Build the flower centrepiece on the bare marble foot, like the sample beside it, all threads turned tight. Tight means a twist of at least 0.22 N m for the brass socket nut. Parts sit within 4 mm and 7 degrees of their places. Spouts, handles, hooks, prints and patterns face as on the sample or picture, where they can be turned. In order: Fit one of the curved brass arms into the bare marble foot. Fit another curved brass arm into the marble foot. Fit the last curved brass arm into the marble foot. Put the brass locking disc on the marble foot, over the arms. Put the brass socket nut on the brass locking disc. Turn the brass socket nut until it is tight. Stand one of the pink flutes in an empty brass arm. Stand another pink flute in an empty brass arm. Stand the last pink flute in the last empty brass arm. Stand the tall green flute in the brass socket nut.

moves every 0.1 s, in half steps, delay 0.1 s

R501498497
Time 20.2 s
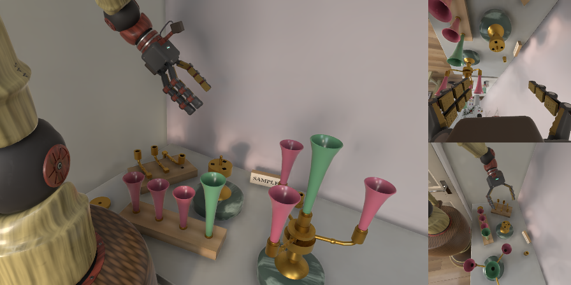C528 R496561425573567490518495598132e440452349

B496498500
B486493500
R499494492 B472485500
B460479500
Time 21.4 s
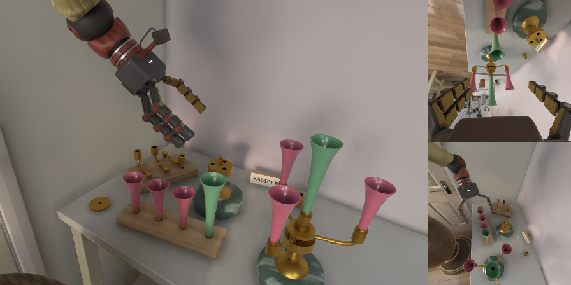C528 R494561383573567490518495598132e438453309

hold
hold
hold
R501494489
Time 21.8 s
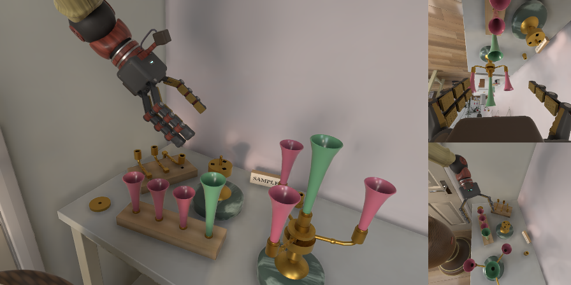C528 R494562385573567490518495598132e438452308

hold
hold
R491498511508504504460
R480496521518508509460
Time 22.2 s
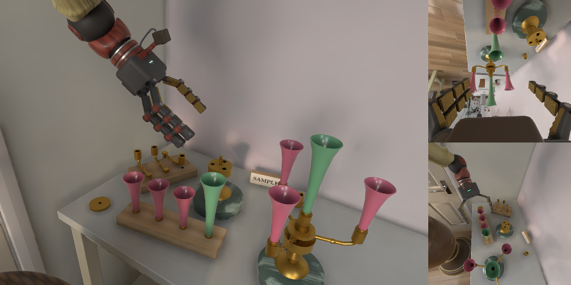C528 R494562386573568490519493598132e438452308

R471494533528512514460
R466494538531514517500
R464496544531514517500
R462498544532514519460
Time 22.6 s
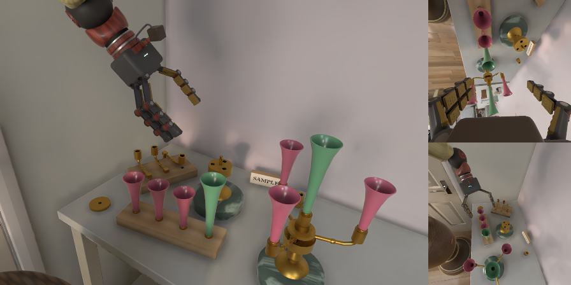C528 R487561393565576498529478593123e437452307

R462496544530516520460
R463494542530516520460
R464496544530516520460
R464496544528516522460
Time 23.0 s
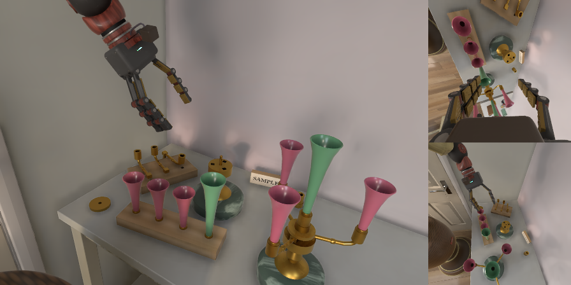C528 R478561404554584509545462581083e437452307

R464496544528518522460
R464494544528518522464
R463494542526518523500
R463494542525518525500
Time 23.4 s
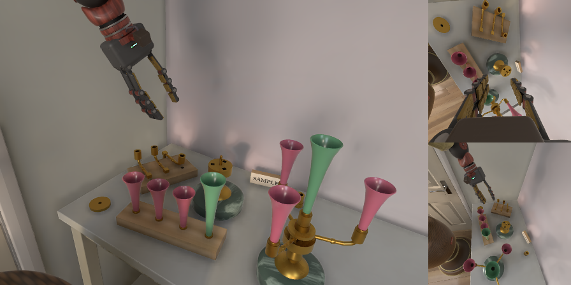C528 R471561413544588519560456567051e437452307

R464496544525518525500
R464496544523518526500
R463494542523518526500
R462492544523520526500
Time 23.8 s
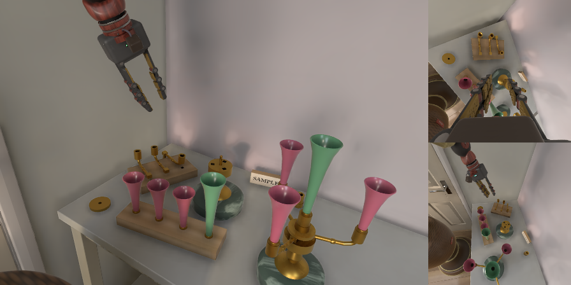C528 R462560424529591531578459548038e437452309

R463494542522520529500
R463496542520518529500
R464496544520518529500
R464494544520518529500
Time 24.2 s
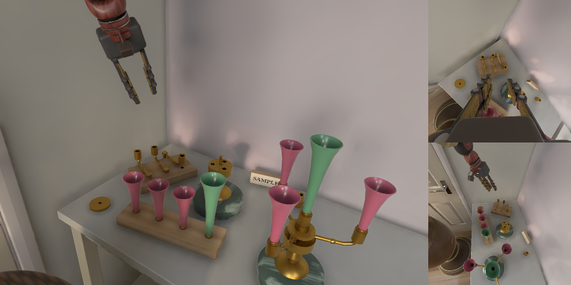C528 R455560433517590540589468532038e437453310

R463494542518518530500
R463494542518518530500
R466496538516518529500
R470496535513514527500
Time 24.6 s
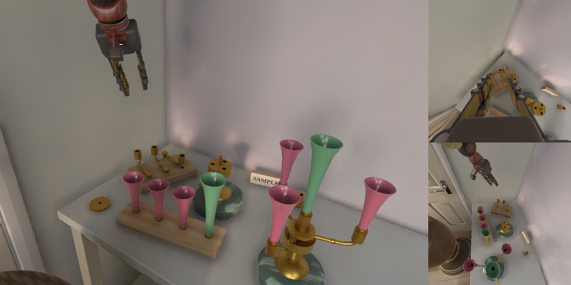C528 R447559443504586551598487514038e438454314

R477496526511510522500
R484496516509508514500
R491494505504504507500
hold
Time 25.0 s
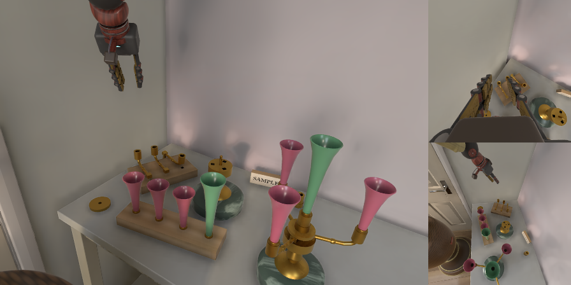C528 R443559448498583555600497508038e438455316

hold
hold
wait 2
R501496496
R502494493
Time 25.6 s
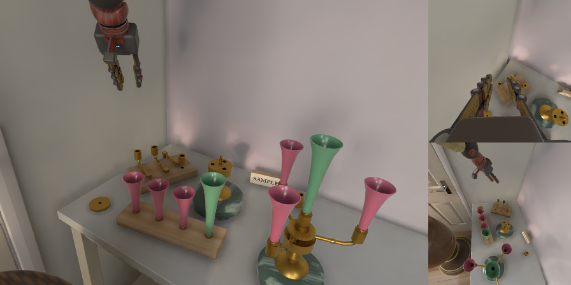C528 R443559448497583555600498508038e438455316

hold
hold
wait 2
R499500496
R499510496e500518506
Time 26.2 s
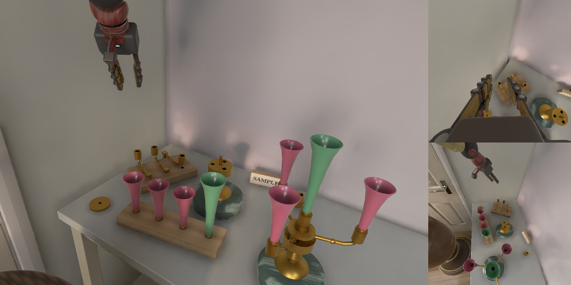C528 R443559448497583555600498508038e438455316

R501522496e502532506
R501534496e502542506
R501538497e502546506
R501548497e501552510
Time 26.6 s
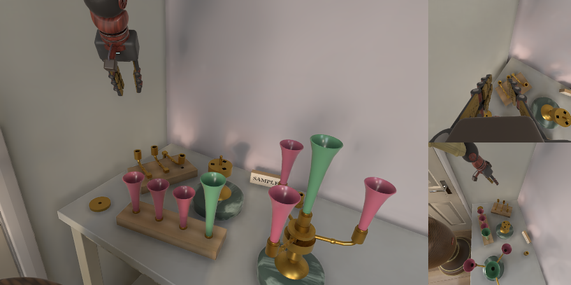C528 R443564448497583555600498508038e438460316

R501552497e501552510
R501550497e501550510
R501544497e501548508
R501540496e500548506
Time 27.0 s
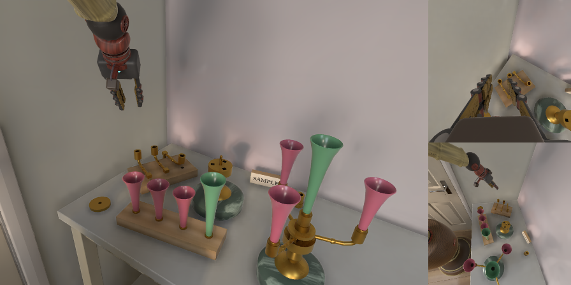C528 R443575448497583555600498508038e438470316

R501542496e500548506
R501540496e500548506
R501542497e501548508
R501542497e501548508
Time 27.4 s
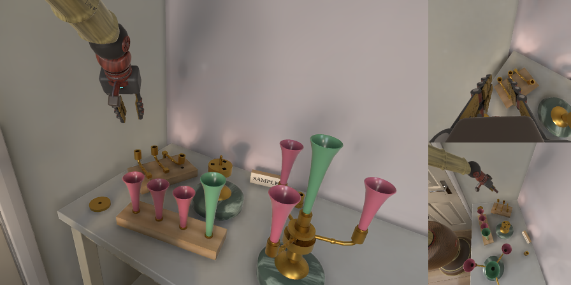C528 R443585447497583555600498508038e438480316

R501542497e501548508
R501538497e500546506
R501538497e500546506
R499540498e500546506
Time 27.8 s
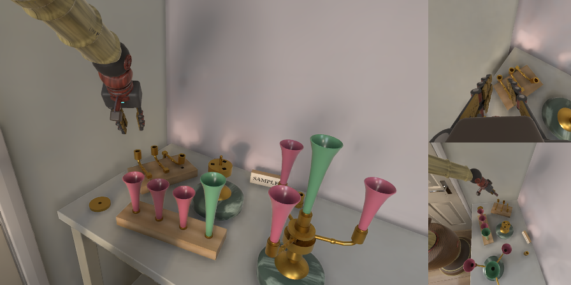C528 R443594448497583555600498508038e438490316

R499542498e501546508
R501538497e500544506
R501536497e502544506
R501530496e501542504
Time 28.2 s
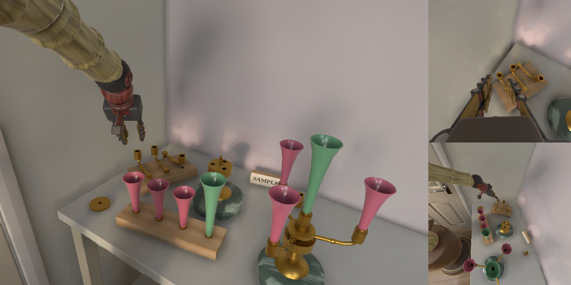C528 R443604448497583555600498508038e438499316

R501522496e501538502
R501510497e501524502
hold
hold
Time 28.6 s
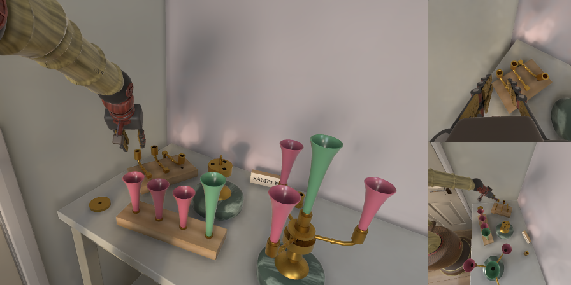C528 R443609447497583556600498508038e438506315

hold
hold
hold
R499512509
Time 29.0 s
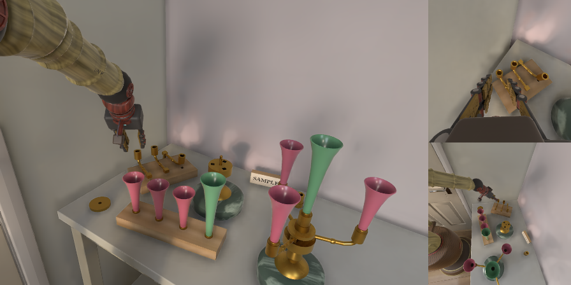C528 R443609448497583556600498508038e438506316

R497526518
R498530520
R499522515503500501500
R500508506
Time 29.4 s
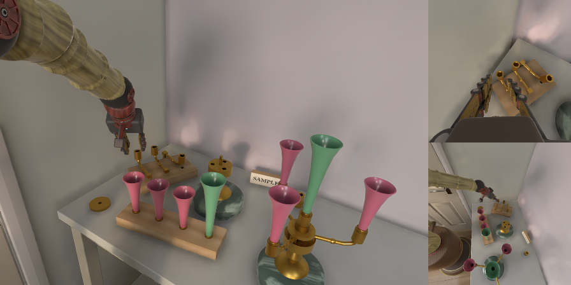C528 R442614451497583555600498508038e438508320

hold
hold
hold
R501510508
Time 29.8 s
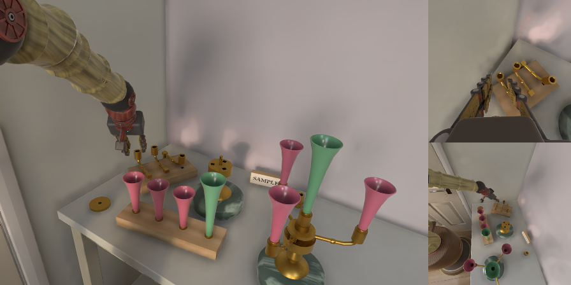C528 R442615452497583556600498508038e438509322

R500524519
R498536526
R499534523
R500528519
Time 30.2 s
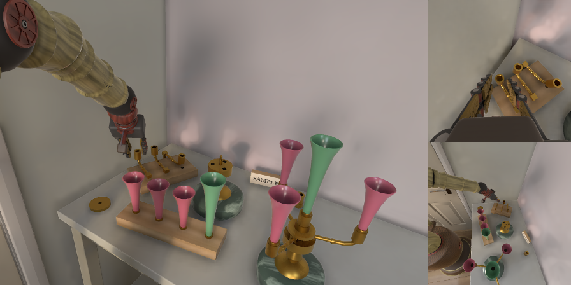C528 R442620456497583556600498508038e439511327

R500520513
R500508506
hold
R501496497
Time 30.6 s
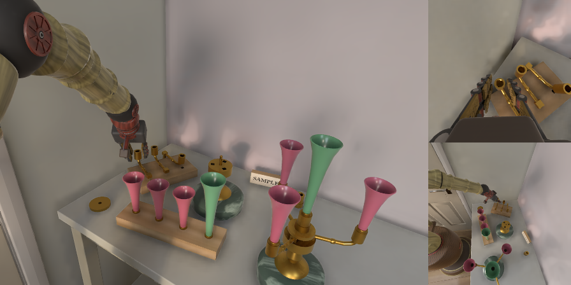C528 R442626460497583556600498508038e439514332

hold
R501496497500500500462
hold
hold
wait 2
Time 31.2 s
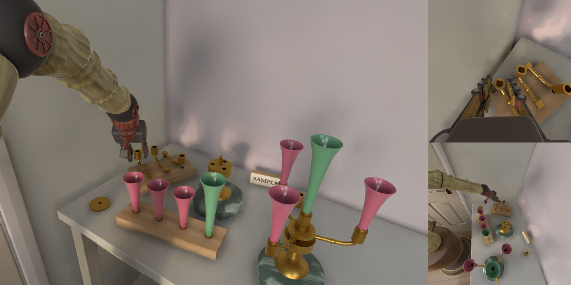C528 R442626460497583556600498508030e439514332

hold
hold
hold
hold
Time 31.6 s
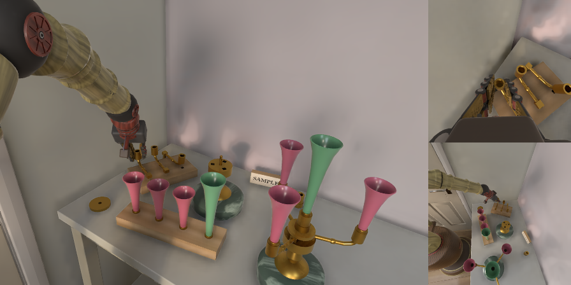C528 R442626460497583556600498508024e439514332

hold
hold
hold
R499478498
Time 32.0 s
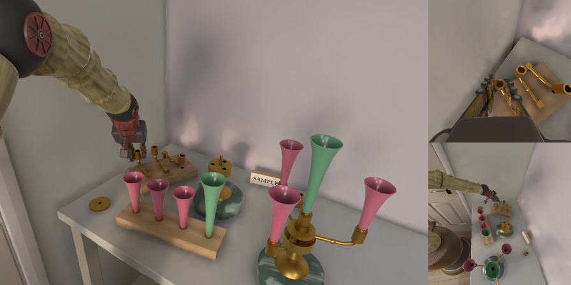C528 R442626460497583556600498508024e439514332

R501456497
R503432497500502500500
R513428496498504501500
R542434493496516501500
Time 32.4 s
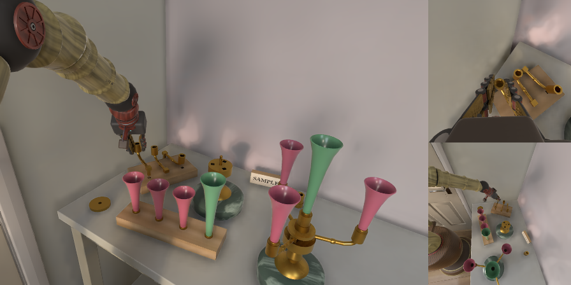C528 R442616459497583556600498507024e439511329

R572446489492528503500
R588456486492534503500
R592462485492538501500
R592464485494538500500
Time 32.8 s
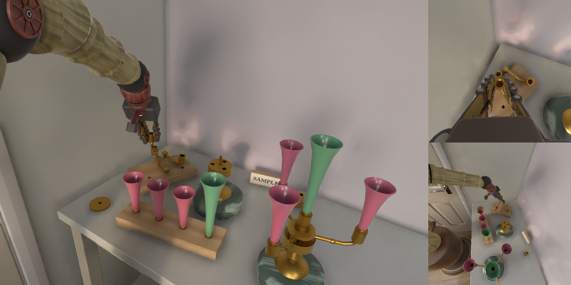C528 R460605457508586550599500484024e441508325

R592464485496538499500
R592466485497538497500
R592464485499538496500
R592464485499538498500
